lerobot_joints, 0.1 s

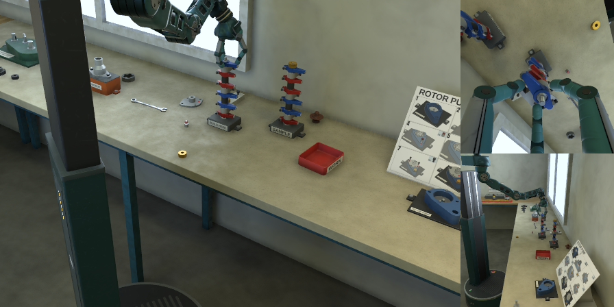R joints -48 52 51 -39 -94 -107, 512 371 261, 0 -1 -100, -85 53 0, 50, tips 0 -33 152, 29 17 152, -29 17 152. Torso joints 813. Base. Camera -299 -1302 1037, 38 76 -53, 90 -43 2
{"j1.pos": -47.7, "j2.pos": 52.3, "j3.pos": 51.0, "j4.pos": -39.5, "j5.pos": -93.9, "j6.pos": -106.6, "grip.pos": 34, "thumb_x.pos": 0.0, "thumb_y.pos": -33.3, "thumb_z.pos": 152.0, "index_x.pos": 28.9, "index_y.pos": 16.7, "index_z.pos": 152.1, "middle_x.pos": -28.7, "middle_y.pos": 16.6, "middle_z.pos": 152.3, "t1.pos": 812.9, "forward.pos": 0.0, "left.pos": 0.0, "turn_left.pos": 0.0}

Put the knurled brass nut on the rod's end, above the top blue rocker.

{"j1.pos": -48.0, "j2.pos": 51.4, "j3.pos": 59.3, "j4.pos": -40.1, "j5.pos": -98.5, "j6.pos": -110.8, "grip.pos": 31, "thumb_x.pos": 0.0, "thumb_y.pos": -32.3, "thumb_z.pos": 152.1, "index_x.pos": 26.9, "index_y.pos": 15.7, "index_z.pos": 152.1, "middle_x.pos": -26.7, "middle_y.pos": 15.6, "middle_z.pos": 152.3, "t1.pos": 812.8, "forward.pos": 0.0, "left.pos": 0.0, "turn_left.pos": 0.0}
